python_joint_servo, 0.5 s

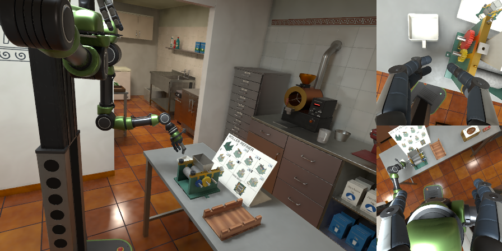R joints 90 101 135 -21 81 -12, 180 -248 1694, 43 0 -90, -2 -100 -1, 126, tips 0 -75 146, 12 74 147, -12 74 147. L joints -2 -9 110 25 -62 111, 516 195 1013, 35 21 -92, 52 -85 0, 30, tips 0 24 145, 12 -23 146, -12 -22 146. Torso joints 823. Base. Camera 285 -1094 1666, 19 92 -34, 98 -16 10
right.servo_j([1.566, 1.768, 2.362, -0.362, 1.411, -0.218])
right.gripper.move(0.126)
right.move_thumb(0.000, -0.075, 0.146)
right.move_index(0.012, 0.074, 0.147)
right.move_middle(-0.012, 0.074, 0.147)
left.servo_j([-0.032, -0.159, 1.923, 0.433, -1.087, 1.929])
left.gripper.move(0.030)
left.move_thumb(0.000, 0.024, 0.145)
left.move_index(0.012, -0.023, 0.146)
left.move_middle(-0.012, -0.022, 0.146)
torso.move(0.823)
base.move(0.000, 0.000, 0.000)

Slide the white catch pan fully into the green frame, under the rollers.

left.servo_j([0.156, -0.127, 1.656, 0.564, -0.928, 1.687])
left.move_thumb(0.000, 0.023, 0.145)
left.move_middle(-0.012, -0.023, 0.146)
